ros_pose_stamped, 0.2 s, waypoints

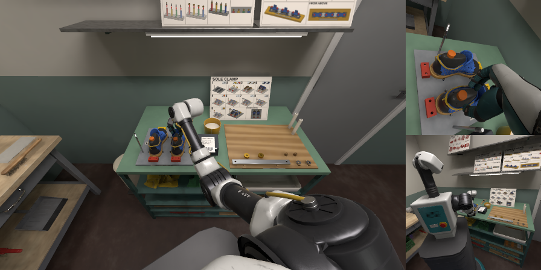R 611 -202 165, -2 6 -100, 95 31 0, 36, tips 15 21 125, 23 72 125, 6 73 125, -10 40 63, -22 39 57. Base. Head -30 45. Camera 63 -43 710, 61 -35 -71, -50 -87 0
pose: {position: {x: 0.6113, y: -0.2020, z: 0.1649}, orientation: {x: -0.587, y: -0.809, z: -0.019, w: 0.024}}
gripper: {position: 0.0364}
thumb: {thumb_x: 0.0154, thumb_y: 0.0211, thumb_z: 0.1245}
index: {index_x: 0.0235, index_y: 0.0723, index_z: 0.1253}
middle: {middle_x: 0.0065, middle_y: 0.0728, middle_z: 0.1249}
ring: {ring_x: -0.0098, ring_y: 0.0405, ring_z: 0.0626}
little: {little_x: -0.0217, little_y: 0.0391, little_z: 0.0568}
base: {forward: 0.0000, left: 0.0000, turn_left: 0.000}
head: {pan: -0.524, tilt: 0.785}

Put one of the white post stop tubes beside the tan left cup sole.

pose: {position: {x: 0.5860, y: -0.2489, z: 0.1971}, orientation: {x: -0.638, y: -0.768, z: -0.013, w: 0.053}}
gripper: {position: 0.0366}
thumb: {thumb_x: 0.0152, thumb_y: 0.0213, thumb_z: 0.1245}
index: {index_x: 0.0240, index_y: 0.0729, index_z: 0.1252}
middle: {middle_x: 0.0067, middle_y: 0.0726, middle_z: 0.1250}
ring: {ring_x: -0.0098, ring_y: 0.0405, ring_z: 0.0646}
little: {little_x: -0.0206, little_y: 0.0391, little_z: 0.0588}
head: {pan: -0.522, tilt: 0.784}
